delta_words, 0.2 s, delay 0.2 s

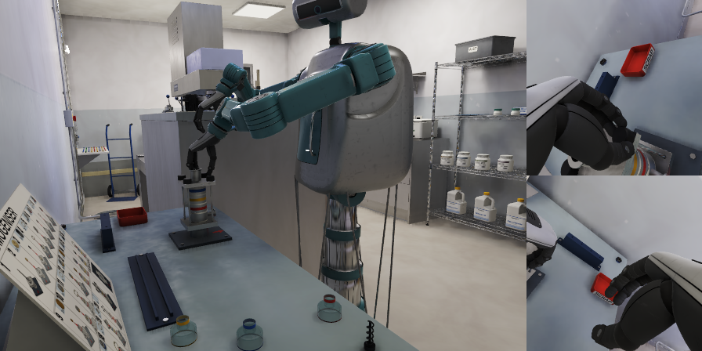R -197 50 1286, 0 100 0, -96 0 -28, 38, tips 14 20 124, 24 73 125, 7 73 125. L -203 185 1127, 0 100 0, 99 0 -16, 18, tips 17 -29 124, 24 -62 125, 6 -62 125. Base. Camera 393, -1 18 98, 100 3 0

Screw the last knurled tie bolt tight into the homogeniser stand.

R away 1t500500500i500500500m500500500 L near 1 cw 47 close 17t500480494i498509497m499510496 B500500500
